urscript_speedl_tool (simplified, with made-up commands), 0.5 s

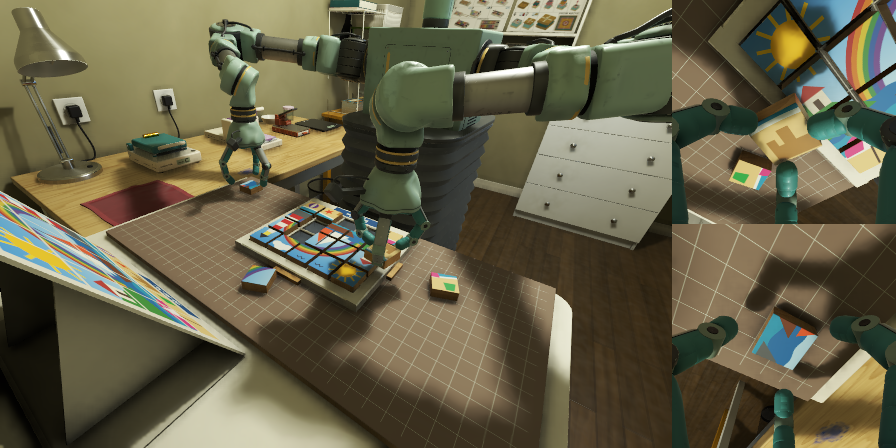R -218 325 769, -1 100 1, -83 -1 56, 80, tips 0 -48 146, 42 24 146, -42 24 146. L 92 302 416, 0 100 -1, -69 1 73, 44, tips 0 28 132, 28 -14 133, -28 -13 133. Base. Camera 377, 2 52 86, 100 -4 0

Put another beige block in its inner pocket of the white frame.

right: speedl(in_tool([-0.001, 0.000, 0.000, 0.00, 0.00, 0.00]), a=5)
right: rq_move(110)
right: set_thumb([0.000, 0.000, 0.000])
right: set_index([0.000, 0.000, 0.000])
right: set_middle([0.000, 0.000, 0.000])
left: speedl(in_tool([-0.112, 0.217, 0.019, 0.00, -0.01, -0.29]), a=5)
left: rq_move(204)
left: set_thumb([0.000, 0.000, 0.000])
left: set_index([0.000, 0.000, 0.000])
left: set_middle([0.000, 0.000, 0.000])
set_base([0.000, 0.000, 0.000])
